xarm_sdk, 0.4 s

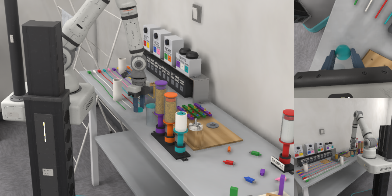R 122 -338 51, 0 0 -100, 90 -44 0, 38. Base. Camera -1940 -694 919, 92 14 -36, 15 -99 0
arm.set_servo_cartesian([122.4, -337.9, 51.3, 179.9, -0.1, 63.9])
arm.set_gripper_position(295)
base.move(0.0, 0.0, 0.0)

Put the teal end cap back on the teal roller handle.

arm.set_servo_cartesian([122.3, -337.7, 64.3, 180.0, -0.1, 63.9])
arm.set_gripper_position(206)
base.move(0.1, 0.0, 0.0)
